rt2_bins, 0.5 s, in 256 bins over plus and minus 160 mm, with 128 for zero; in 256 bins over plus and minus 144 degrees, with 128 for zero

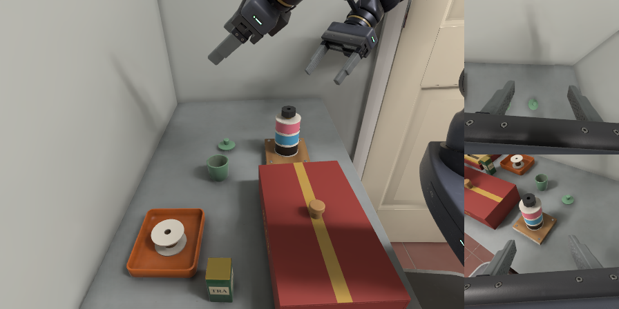R 400 -264 168, 57 48 -67, 64 -77 0, 78. L 606 -103 291, 69 -38 -62, -21 -92 34, 80. Base. Camera 528 408 415, 13 -80 -58, -99 -11 -6

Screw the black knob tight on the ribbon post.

1 128 128 128 128 128 128 74 128 128 128 128 128 128 70 128 128 128
